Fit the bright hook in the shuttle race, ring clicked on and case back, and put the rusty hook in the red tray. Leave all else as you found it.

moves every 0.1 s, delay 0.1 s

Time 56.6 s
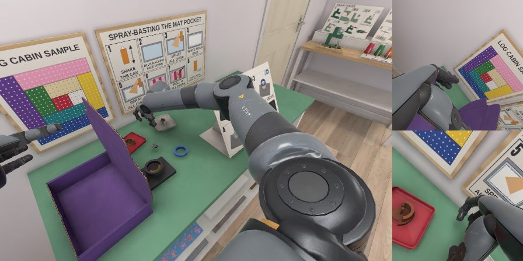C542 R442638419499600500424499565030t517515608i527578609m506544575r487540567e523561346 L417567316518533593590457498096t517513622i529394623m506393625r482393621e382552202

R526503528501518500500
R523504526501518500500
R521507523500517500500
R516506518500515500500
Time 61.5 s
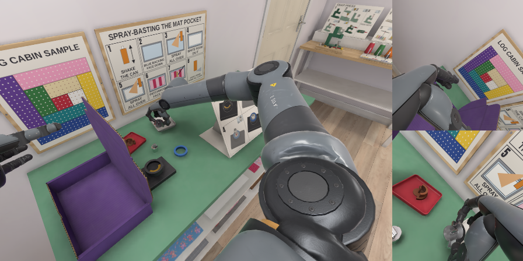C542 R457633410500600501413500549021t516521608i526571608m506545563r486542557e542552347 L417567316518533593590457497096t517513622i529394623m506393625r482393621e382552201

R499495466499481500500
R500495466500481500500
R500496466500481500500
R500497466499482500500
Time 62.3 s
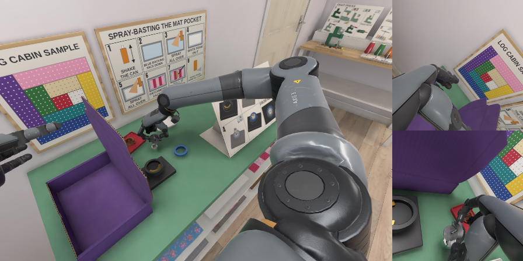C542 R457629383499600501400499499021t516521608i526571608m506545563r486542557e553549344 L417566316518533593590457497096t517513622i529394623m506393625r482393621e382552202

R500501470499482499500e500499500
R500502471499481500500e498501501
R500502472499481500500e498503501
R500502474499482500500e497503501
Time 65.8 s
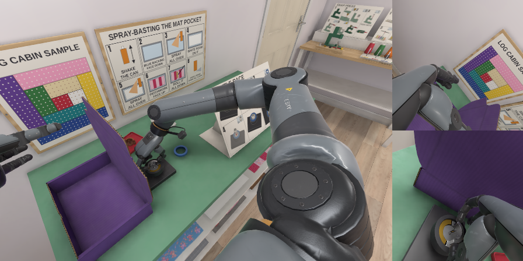C542 R457639357500600502419501441027t517517608i527575608m506545564r487542558e551555345 L417566316518533593590457498096t517513622i529394623m506393625r482393621e382552202

Rm500500506r500499505
R500499500m500499505r500499505
R501494501m500499504
R501486501t500500499
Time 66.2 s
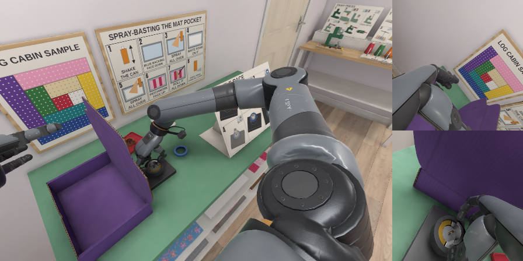C542 R457639357500600502419501441033t517513609i527580609m506544572r487540565e551555345 L417566316518533593590457498096t517513622i529394623m506393625r482393621e382552202

R500479500t500502499i500498500
R500478499m500500501
R500481500e504489498
R500488500t500501500i500499500
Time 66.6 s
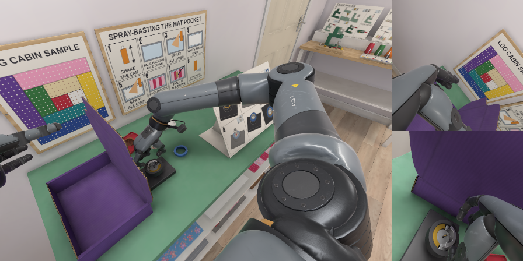C542 R457631357500600502419501441031t517514608i527579609m506544574r487540566e553552345 L417566316518533593590457498096t517513622i529394623m506393625r482393621e382552202

R499495500
hold
hold
R500499500
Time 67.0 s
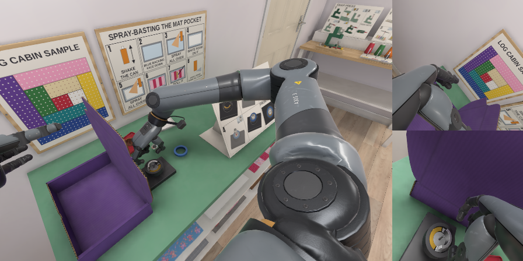C542 R457628357500600502419501441030t517515608i527578609m506544575r487540566e553550344 L417567316518533593590457498096t517513622i529394623m506393625r482393621e382552202

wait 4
Rt500499501i500501502
Rt499496507i500506509
Rt499487513i501516514
Rt500477512i502521511
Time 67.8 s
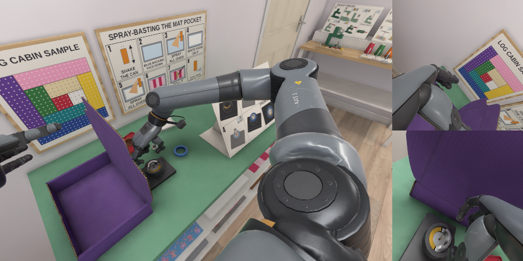C542 R457628357500600502419501441032t517513610i527581613m506544575r487540566e553550344 L417567316518533593590457498096t517513622i529394623m506393625r482393621e382552202

Rt500478506i501515505
Rt501486501i501508501
R500499500i500504499
hold
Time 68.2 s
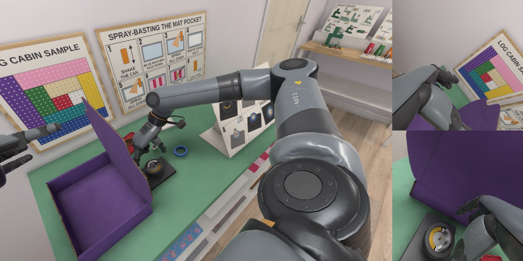C542 R457628357500600502419501441068t517489622i529603624m506544575r487540566e553550344 L417567316518533593590457498096t517513622i529394623m506393625r482393621e382552202

Rt500499500
Ri500501500
hold
hold
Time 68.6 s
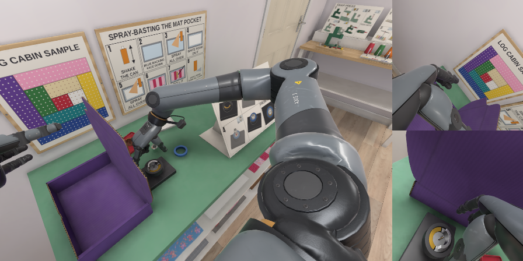C542 R457628358500600502419501441072t517487622i529606623m506544575r487540566e553550344 L417567316518533593590457498096t517513622i529394623m506393625r482393621e382552202

hold
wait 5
R504498504500506501500t500507502i499490502
R507496508500513501500t500513502i499485502
R511495511499517500500t500514501i499486500
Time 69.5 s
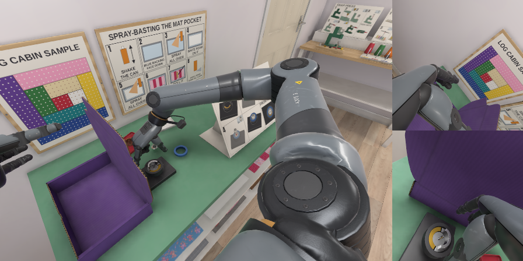C542 R458627358499600502417500444068t517488622i529603624m506544575r487540566e554549344 L417567316518533593590457498096t517513622i529394623m506393625r482393621e382552201

R512496513499518500500i499490499
R514498515500519500500i499490499
R515499516500519500500
R515500517500519501500t499503498i499494500
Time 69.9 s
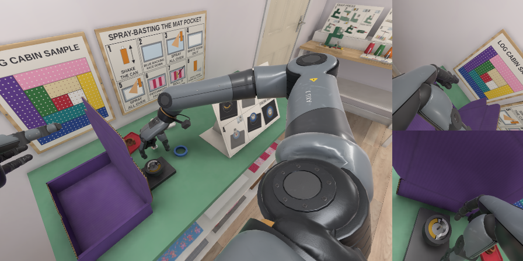C542 R463626364500600501405500468044t517504625i527585625m506544575r487540566e561546341 L417567316518533593590457497096t517513622i529394623m506393625r482393621e382552202

R516502517500519501500t499509500i499495501
R516504517500519501500t500504500i500499500
R516505518500519501500t500504500i499494499m500500499r500500499
R516508518500519500500t500499500i500499500m500500501r500500501
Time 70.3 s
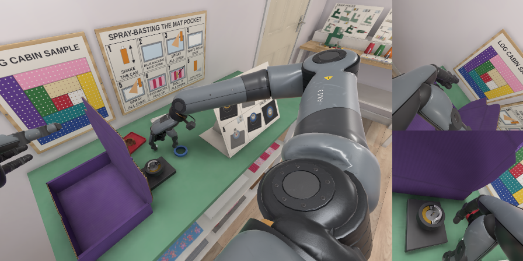C542 R469627371499600501400499496036t517509624i526579625m506544575r487540566e567543338 L417567316518533593590457497096t517513622i529394623m506393625r482393621e382552202

R517509518500519500500t500503500m500500501
R516511517500519500500t500504500r500500501
R515513517500519501500
R513514515501519501500i500497500m500500499r500500499
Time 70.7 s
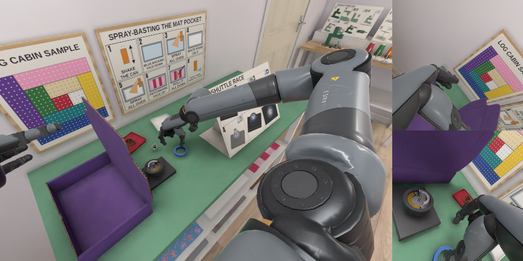C542 R476630379499600500403498525033t517511624i526578625m506544576r487540567e571543336 L417567316518533593590457498096t517513622i529394623m506393625r482393621e382552202

R512515513501519501500t500509499i499490498m500500497r500500498
R510515510500517501500t500502500i500498500m500500499r500500499
R507513508500514501500i500504500m500500501r500500501
R504508505r500500501
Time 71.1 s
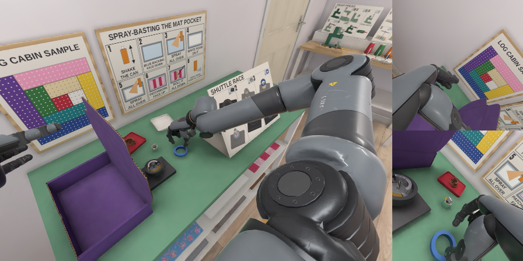C542 R481637385498600501413497550023t517518623i526571624m506544574r487540566e572546335 L417567316518533593590457498096t517513622i529394623m506393625r482393621e382552202

R502503501500503500500
hold
R500499500
R500501500
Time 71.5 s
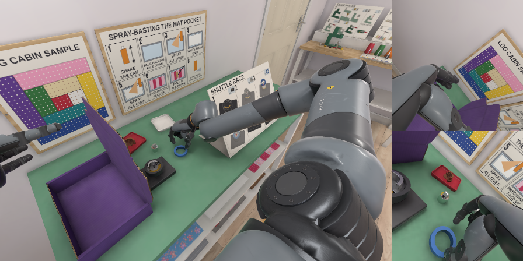C542 R482639386497600501417497556029t517515624i526577625m506544575r487540567e573547335 L417567316518533593590457498096t517513622i529394623m506393625r482393621e382552202

R500507500
R499514500e495506504
R500515500
R499511500
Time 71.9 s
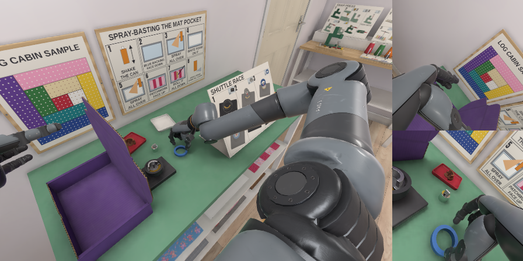C542 R482642386497600501417497556029t517515624i526577625m506544575r487540567e572549336 L417567316518533593590457498096t517513622i529394623m506393625r482393621e382552202

R500508500
R500506499
hold
hold
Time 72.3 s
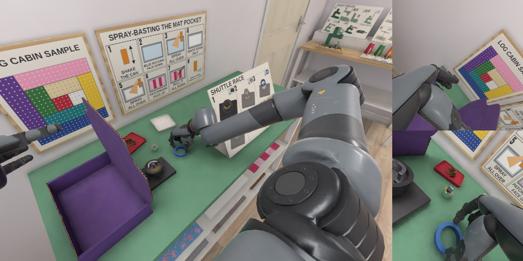C542 R482646386497600501417497556029t516515624i526577625m506544575r487540567e571551337 L417567316518533593590457498096t517513622i529394623m506393625r482393621e382552202

hold
Rt501506500
hold
hold
R500504501
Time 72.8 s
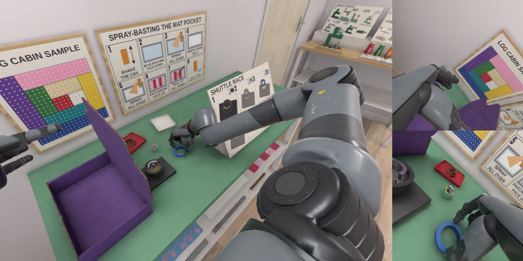C542 R482646386497600501417497556028t516517624i526578625m506544575r487540567e571551337 L417567316518533593590457497096t517513622i529394623m506393625r482393621e382552202

Rt501505500
Rt501501500
R499504501t501511499i499489499m500500498r500500499
Rt502524495i498477495m500500497r500500497
Rt504534490i498470490m500500497
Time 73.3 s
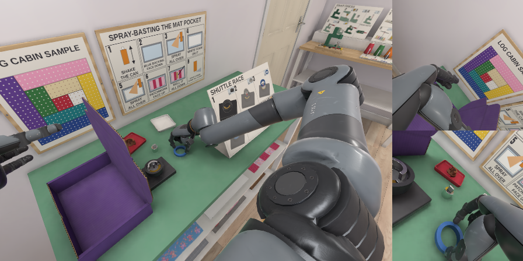C542 R482646387498600501417497556027t516517624i526577625m506544575r487540567e571551337 L417567316518533593590457497096t517513622i529394623m506393625r482393621e382553202

R501504501m500500497r500500497
R502504501m500500497r500500497
Rt506531490m500500497r500500497
Rm500500497r500500497
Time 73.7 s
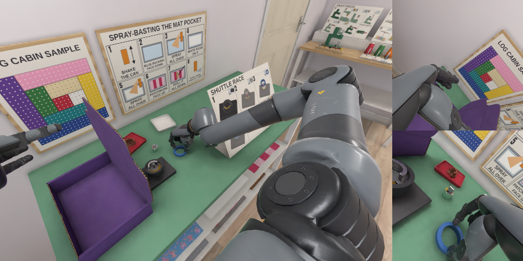C542 R482646386497600501417497556022t514521623i526574625m506544571r487540563e571551337 L417567316518533593590457497096t517513622i529394623m506393625r482393621e382552202

Rm500500497r500500497
hold
R502500501m500500497r500501498
R502495502
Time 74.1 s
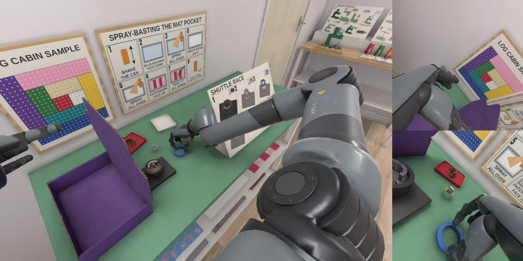C542 R482646386497600501417497556022t514521623i526574625m506544567r487540559e571551337 L417567316518533593590457497096t517513622i529394623m506393625r482393621e382552202

R500487501
R499481499m500501498r500501499
R496476494501498500500
R490472488501495500500
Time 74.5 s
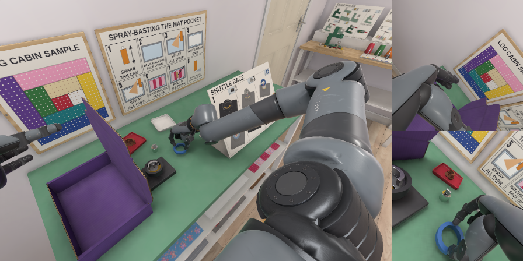C542 R482642386497600501417497556021t513521623i526574625m506544565r487541558e572548336 L417567316518533593590457498096t517513622i529394623m506393625r482393621e382552201

R483471480500492499500
R477473472499490500500
R473477467500490500500
R471482464500490500500
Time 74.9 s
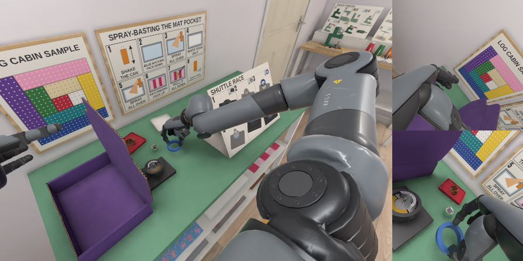C542 R477631380497600502413497549022t513521623i526574625m506545563r487542557e573543334 L417567316518533593590457498096t517513622i529394623m506393625r482393621e382552201

R470489463499489500500
R471496464499488500500
R476502470500489500500
R483505479500492500500e488504507
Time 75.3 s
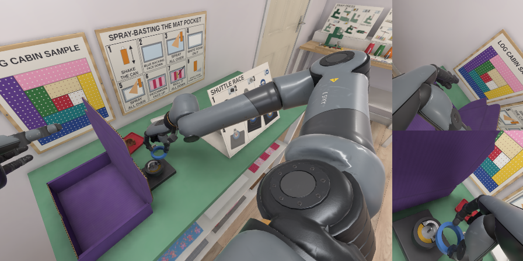C542 R463624362497600501405497532022t513521623i526574625m506545563r487542557e570544337 L417567316518533593590457498096t517513622i529394623m506393625r482393621e382552202

R491504489500495500500
R496502495
R500501499
hold
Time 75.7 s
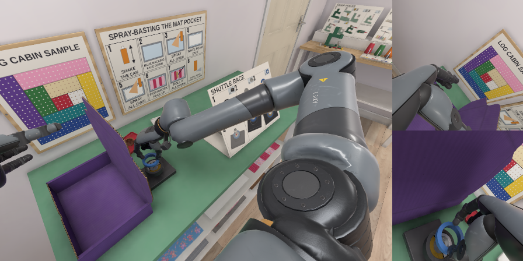C542 R458625356497600501403497524022t513521623i526574625m506545563r487542557e566545339 L417567316518533593590457498096t517513622i529394623m506393625r482393621e382552202

hold
hold
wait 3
R502503500499500500500
R503506501498500501500
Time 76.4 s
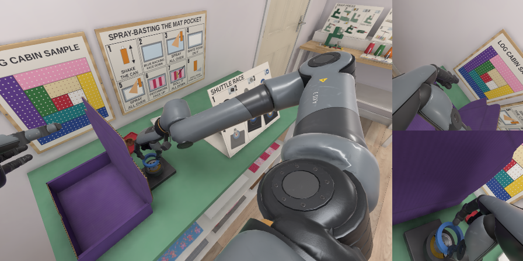C542 R458626356497600501403497524022t513521623i526574625m506545563r487542557e566545339 L417567316518533593590457498096t517513622i529394623m506393625r482393621e382552202

R503507501
R502506501
R501506500
R500506499
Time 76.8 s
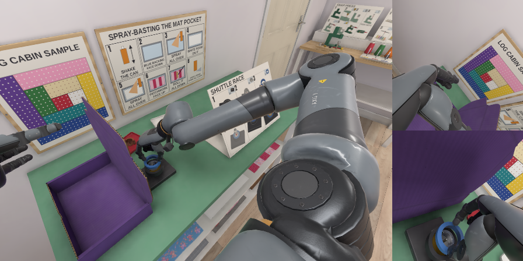C542 R460628357496600499403497524022t513521623i526574625m506545563r487542557e567546339 L417567316518533593590457498096t517513622i529394623m506393625r482393621e382552201

R500505499
R500504500
R500503499
R501503499
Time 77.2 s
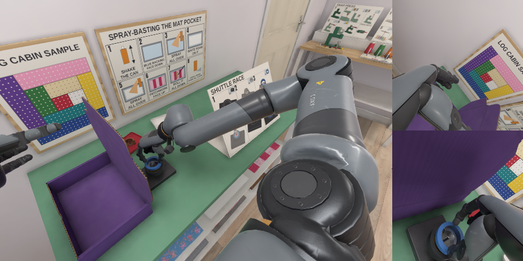C542 R460630357497600499403497524022t513521623i526574625m506545563r487542557e566547339 L417567316518533593590457498096t517513622i529394623m506393625r482393621e382552202

R501503499
R500504500
R500505500
R500505500
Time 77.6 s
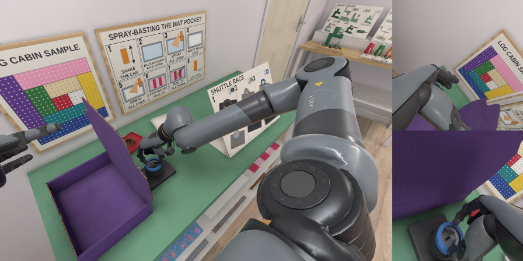C542 R460632356496600499403497524022t513521623i526574625m506545563r487542557e566548339 L417567316518533593590457498096t517513622i529394623m506393625r482393621e382552202

R500503500
hold
hold
R500504500
R500507500
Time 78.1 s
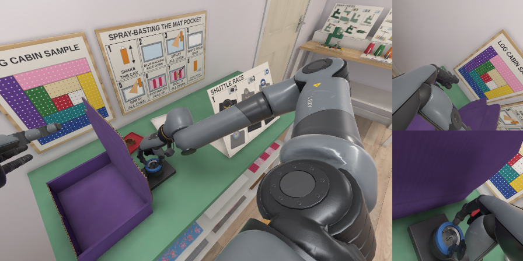C542 R460633357496600499403497524022t513521623i526574625m506545563r487542557e566548340 L417567316518533593590457498096t517513622i529394623m506393625r482393621e382552202

R501509500
R501511500
R501513501
R501515501
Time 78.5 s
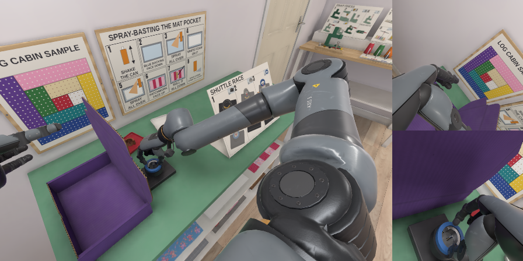C542 R459633357496600500403496524022t513521623i526574624m506545563r487542557e565549340 L417566316518533593590457497096t517513622i529394623m506393625r482393621e382552202

R500514500 L498501502
hold
R501510500
R501506500
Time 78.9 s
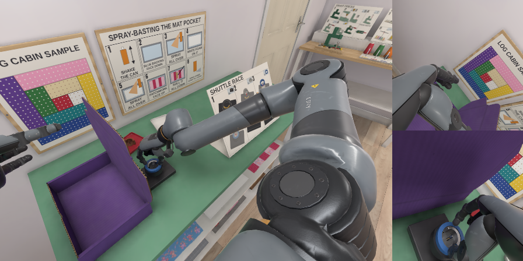C541 R459633357496600500403496524022t512520623i526573624m506545563r487542557e565549341 L417566316518533593590457497096t517513622i529394623m506393625r482393621e381552202

R501502500
R501499500
R501498500
L501500500
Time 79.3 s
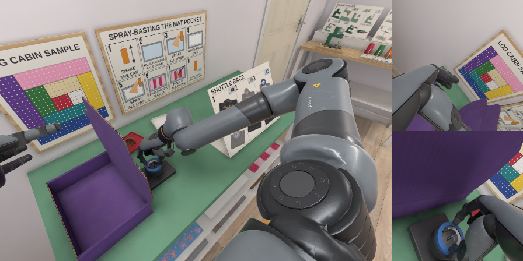C542 R460633356497600499403497524022t513521623i526574624m506545563r487542557e566548339 L417567316518533593590457498096t517513622i529394623m506393625r482393621e382552201

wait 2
Rt507530491i498471491r500501499
Rt505522495i498479494m500499503r500500502
Rt505506500i500493499m500498507r500499505
Rt504494501i500503500m500500507r500497507
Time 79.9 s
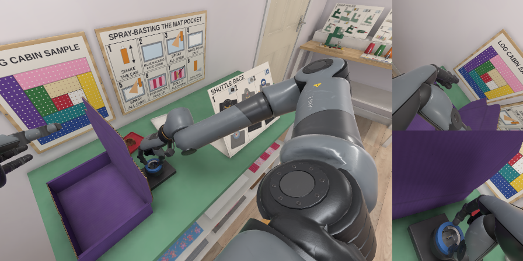C542 R460633356496600499403497524021t513521623i526574625m506544565r487542558e566548339 L417567316518533593590457498096t517513622i529394623m506393625r482393621e382552201

Rt504492500i500505500m500500506r500498507
Rt503492500m500500506r500499505
Rt500496500i500503500m500500504
Rt500499500
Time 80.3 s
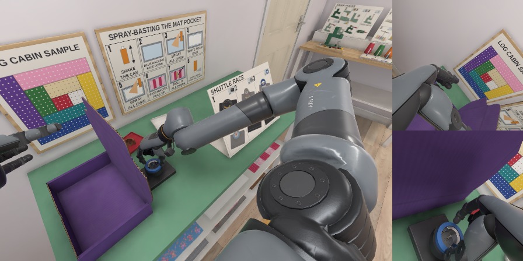C542 R460633356496600499403497524031t517514623i526579625m506543574r487540566e566548339 L417567316518533593590457498096t517513622i529394623m506393625r482393621e382552202

hold
Rt500501500
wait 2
R500494500t500506500i500495500
R500487500t500511500i499489500
R500482501t500511500i499488500
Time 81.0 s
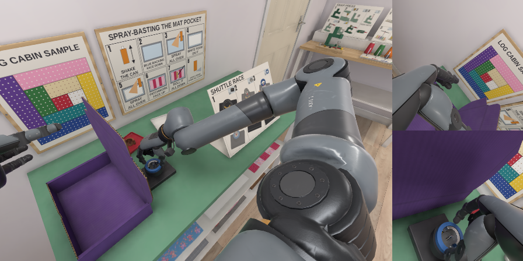C542 R460632356496600499403497524029t517515624i526578625m506544575r487540566e566548339 L417567316518533593590457498096t517513622i529394623m506393625r482393621e382552202

R500482501499502500500t500507499i499493499m500500499r500501499
R500486506496508499500t500499500i500499500m500500501r500501500
R500491511494513499500t500499500i500499500m500500501
R500495515493515500500t501510498i499488497m500500499r500500499
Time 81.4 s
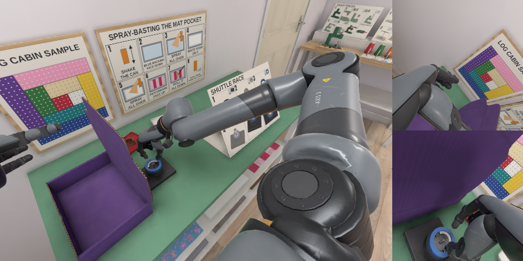C542 R460625358497600497404498529014t517525623i525567624m506544575r487540566e567544338 L417567316518533593590457498096t517513622i529394623m506393625r482393621e382552202

R501496517493516500500t500501500i500499500m500500499r500500501
R501498518493516500500t500505499i500496499r500499500
R501499520493516501500t499497501i500506502m500500501r500500501
R501500520493516502500
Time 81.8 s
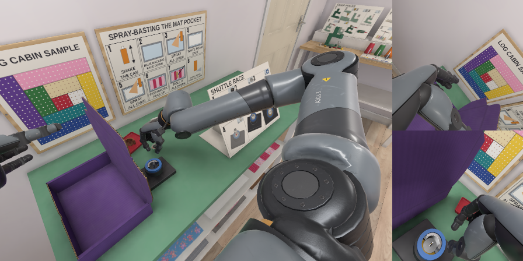C542 R460623363495599488412502548008t517528623i525562624m506544574r487541566e567544338 L417567316518533593590457498096t517513622i529394623m506393625r482393621e382552201

R502501521494516502500
R502503521494516502500
R502505521494516503500
R502507521494516503500e495504503
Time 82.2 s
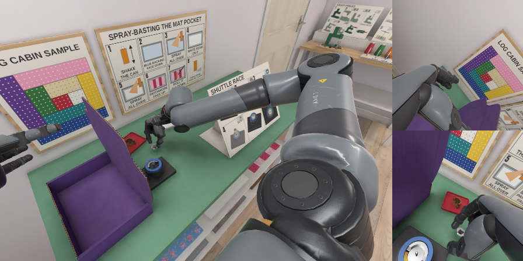C542 R460623373488597479428506569012t517527623i525566625m506544575r487540567e565546339 L417567316518533593590457498096t517513622i529394623m506393625r482393621e382552202

R502508521494516503500e495504503
R502509519494516504500e497504502
R502511518494516504500
R503512517495516504500 L500499500
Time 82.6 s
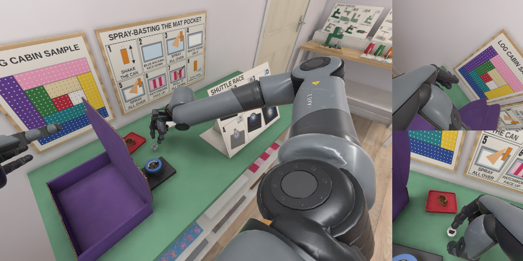C542 R461627382477594473446511584012t517527623i525566625m506544575r487541567e563548340 L417567316518533593590457498096t517513622i529394623m506393625r482393621e382552202

R503513515496516505500
R502513512496515505500
R501511509497512504500
R500507505499507502500
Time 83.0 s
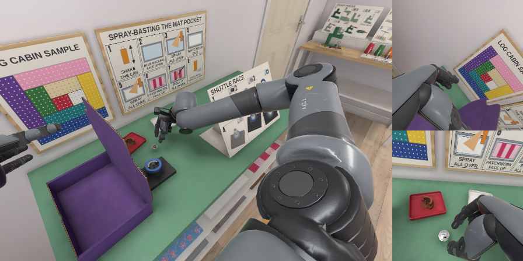C542 R461632388465590473466515593012t517527623i525566625m506544575r487541567e562552341 L417567316518533593590457498096t517513622i529394623m506393625r482393621e382552202

hold
hold
R501499500
R500500500
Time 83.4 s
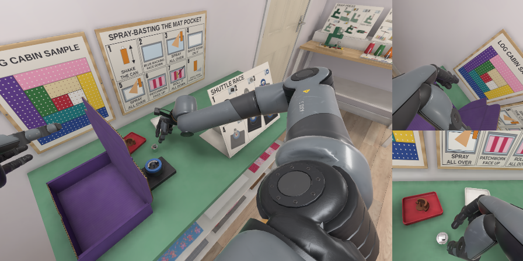C542 R461634390462589474472515595012t517527623i525566625m506544575r487541567e562554341 L417567316518533593590457498096t517513622i529394623m506393625r482393621e382552202

R494504499500502500500
R487507497500504500500
R486509497500505501500
R489509498500504501500
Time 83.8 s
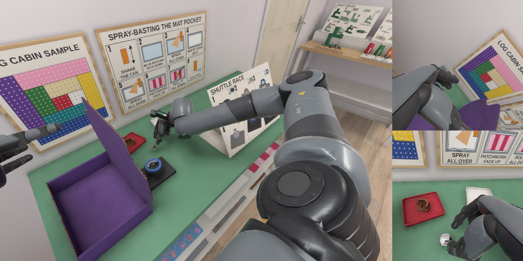C542 R457636389460589476475515596012t517527623i525566625m506544575r487541567e560556342 L417567316518533593590457498096t517513622i529394623m506393625r482393621e382552202

R493509498500502500500
R496509499500501500500
R499510499500501500500
R500509500
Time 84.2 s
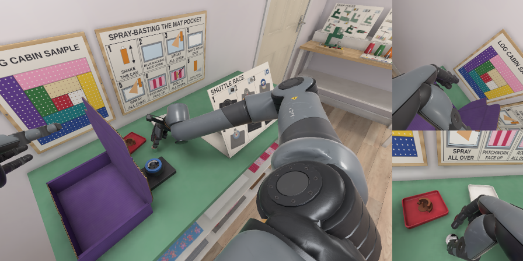C542 R455640389459588477479515596012t517527623i525566625m506544575r487541567e558560343 L417567316518533593590457498096t517513622i529394623m506393625r482393621e382552202

R500508500
R500506500
R500504500
hold
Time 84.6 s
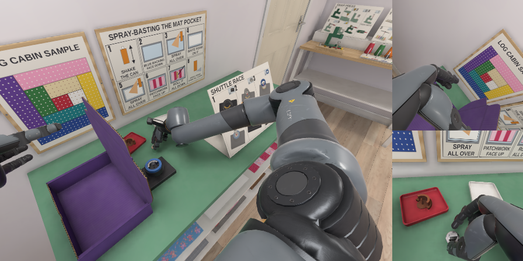C542 R455643389459588477479515597012t517527623i525566625m506544575r487541567e557562343 L417567316518533593590457498096t517513622i529394623m506393625r482393621e382552202

hold
Rt500503500i500496500
Rt500505500i499494500
Ri499494500
Rt500504500i499494500
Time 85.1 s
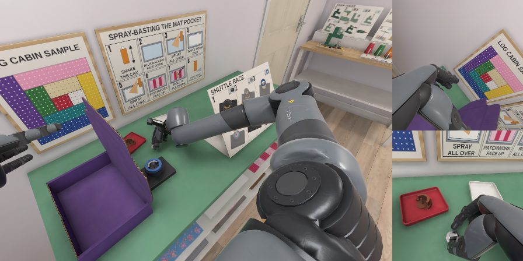C542 R455643389459588477479515597008t517529623i525563625m506544575r487541567e557562343 L417567316518533593590457498096t517513622i529394623m506393625r482393621e382552202

Rt500504500i499494499
Rt500504500i499493499
Rt500499500i499494500
Rt500502499i500498499
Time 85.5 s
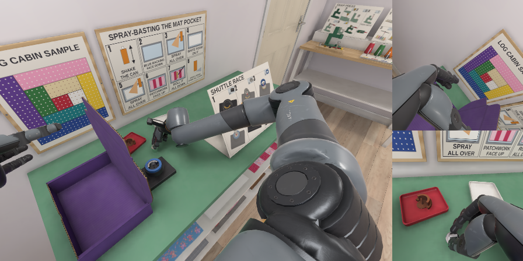C542 R455643389459588477479515597001t517533624i524557625m506544575r487541567e557562343 L417567316518533593590457498096t517513622i529394623m506393625r482393621e382552202

Rt501508498i500494497m500500498r500500498
Rt501512497i499491495m500500497r500500497
Rt502513496i499489495m500500497r500500497
Rm500500497r500500497
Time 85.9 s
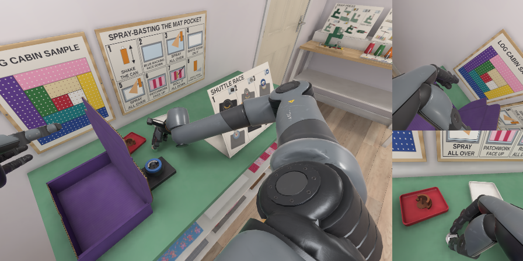C542 R455643389459588477479515597000t516533624i524555625m506544573r487541565e557562343 L417567316518533593590457498096t517513622i529394623m506393625r482393621e382552202

R500500500m500500497r500500497
Ri499488495m500500497r500500497
Rt502513496m500500497r500500497
hold
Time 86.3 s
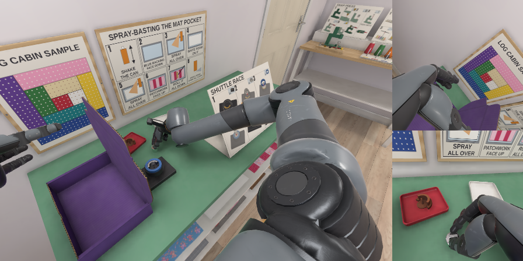C542 R455643389459588477479515597000t516534623i524556625m506544570r487541562e557562343 L417567316518533593590457498096t517513622i529394623m506393625r482393621e382552202

Rt502509497i499492496m500499500r500500501
Rt502502500i500500499m500500504r500500505
Rt502498500i501505500m500500506r500500506
Rt501497500i500506500m500500506r500500505
